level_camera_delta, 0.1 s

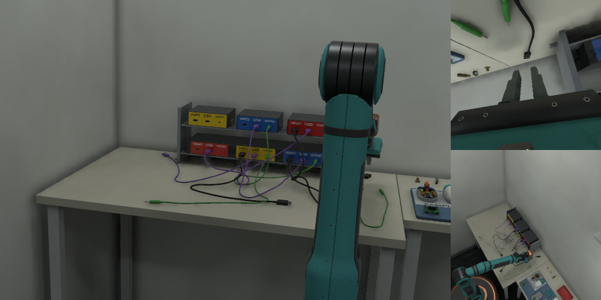R 454 474 1775, 29 64 71, -92 -1 38, 20. Camera 565, 1 25 97, 100 -4 0

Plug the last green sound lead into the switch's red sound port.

R476508443500513499500
